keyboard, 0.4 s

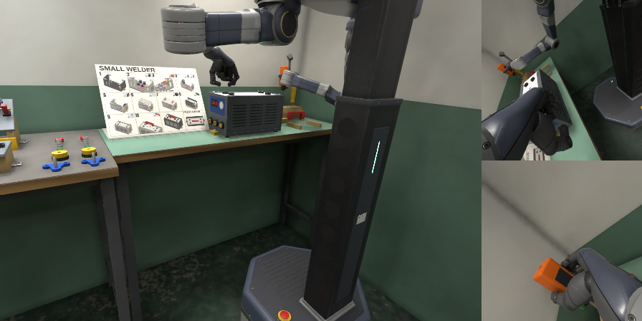R 255 38 1586, -41 6 91, 91 -1 41, 36, tips 14 18 124, 21 69 126, 4 69 125, -13 69 121, -28 68 109. L -57 73 973, 0 100 0, -83 0 -55, 16, tips 17 -25 106, 17 -69 107, 7 -43 74, -10 -41 66, -21 -39 60. Base. Camera 1104, 2 34 94, 100 -5 0

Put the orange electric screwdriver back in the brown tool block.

R> a3 f4 w1 x15 thumb 1 0 0
